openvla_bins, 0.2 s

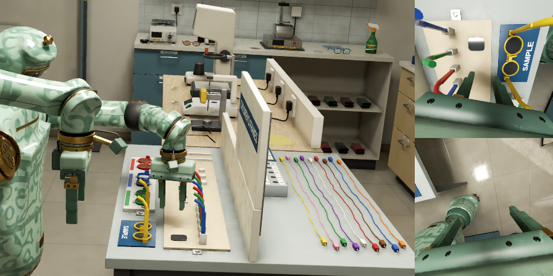R -259 133 1362, -6 96 28, 6 28 -96, 110. L -93 176 1831, -4 96 27, -98 -9 17, 42. Base. Camera 751, 6 -96 -28

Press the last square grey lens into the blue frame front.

128 128 128 128 128 128 255 130 130 122 128 157 132 96 128 128 128
